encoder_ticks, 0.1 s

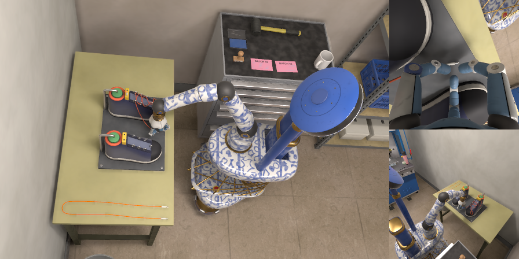R joints 13 28 17 97 -8 57 -111, 526 2 39, -3 2 -100, -46 89 3, 18, tips 0 -16 132, 16 9 133, -15 8 133. Torso joints 402. Base. Camera 627 930 1962, -14 -44 -89, -99 -2 17
2194,2369,2237,3156,1956,2701,788,18,0,-16,132,16,9,133,-15,8,133,402,0,0,2048

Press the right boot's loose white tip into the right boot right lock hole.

2147,2362,2179,3159,1977,2688,1027,19,0,-17,132,16,9,133,-15,8,133,402,0,0,2048
